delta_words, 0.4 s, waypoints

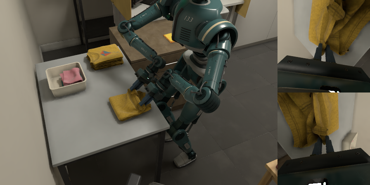R -32 934 1036, -68 68 -27, -61 -73 -30, 13. L 20 933 917, -68 68 -27, 62 73 29, 13. Base. Camera 988, 0 68 73, 100 0 0

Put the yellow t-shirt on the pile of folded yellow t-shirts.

R up 2 tipaway 1 tipright 4 open 29 L left 1 up 3 near 1 tipaway 1 tipright 3 open 15 B500500500
